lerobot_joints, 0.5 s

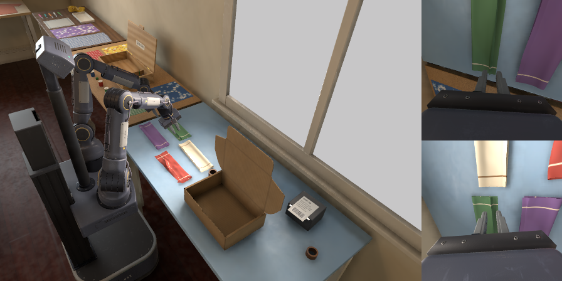R joints -60 41 -35 94 -7 44 123, 493 15 60, 34 1 -94, -94 -2 -34, 20. L joints -18 17 -11 108 -29 41 -66, 490 203 60, 34 0 -94, -94 -1 -34, 20. Torso joints 344. Base. Camera -148 -1155 1070, 47 62 -63, 81 -58 3
{"right_j1.pos": -59.7, "right_j2.pos": 40.9, "right_j3.pos": -35.0, "right_j4.pos": 94.1, "right_j5.pos": -7.1, "right_j6.pos": 43.6, "right_j7.pos": 123.5, "right_grip.pos": 18, "left_j1.pos": -18.0, "left_j2.pos": 17.3, "left_j3.pos": -11.2, "left_j4.pos": 107.5, "left_j5.pos": -28.7, "left_j6.pos": 40.8, "left_j7.pos": -65.5, "left_grip.pos": 18, "t1.pos": 344.0, "forward.pos": 0.0, "left.pos": 0.0, "turn_left.pos": 0.0}

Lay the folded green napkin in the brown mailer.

{"right_j1.pos": -50.2, "right_j2.pos": 41.0, "right_j3.pos": -27.3, "right_j4.pos": 86.5, "right_j5.pos": -5.4, "right_j6.pos": 53.9, "right_j7.pos": 105.8, "right_grip.pos": 31, "left_j1.pos": -18.1, "left_j2.pos": 21.8, "left_j3.pos": -12.3, "left_j4.pos": 98.6, "left_j5.pos": -23.2, "left_j6.pos": 52.2, "left_j7.pos": -57.9, "left_grip.pos": 31, "t1.pos": 344.0, "forward.pos": 0.0, "left.pos": 0.0, "turn_left.pos": 0.0}
